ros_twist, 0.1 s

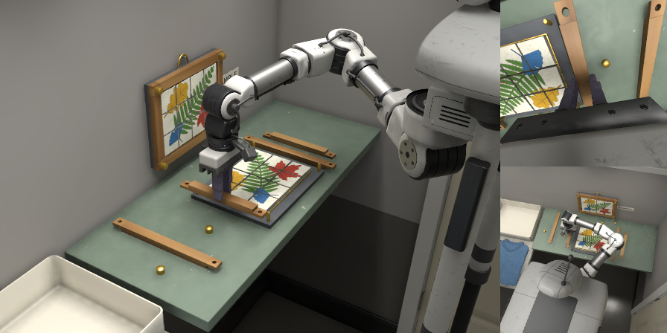R 633 179 79, -1 2 -100, -8 100 2, 23. Base. Camera -57 1033 827, 50 -69 -53, -81 -59 2

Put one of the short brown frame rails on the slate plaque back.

twist: {linear: {x: 0.002, y: -0.089, z: -0.018}, angular: {x: 0.00, y: 0.00, z: 0.00}}
gripper: {position: 0.013}
cmd_vel: {linear: {x: 0.000, y: 0.000}, angular: {z: 0.00}}
